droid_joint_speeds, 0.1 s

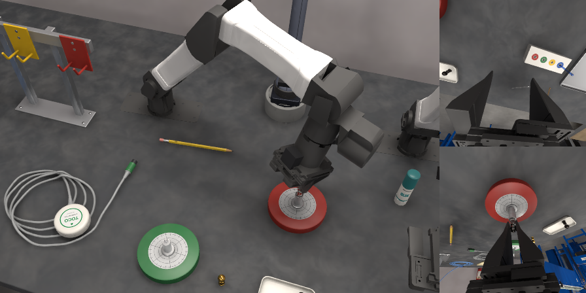R joints 62 40 61 86 109 108, 277 68 75, 24 -24 -94, 71 70 0, 13. L joints 0 26 75 80 88 0, 397 294 111, -3 -3 -100, 0 100 -3, 75. Camera 814 34 827, -62 -15 -77, -22 97 -2

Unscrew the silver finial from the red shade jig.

[0.00, -0.35, 0.56, -0.78, 0.08, -1.95, 0.86, 0.00, 0.00, 0.00, 0.00, 0.00, 0.00, 0.00]
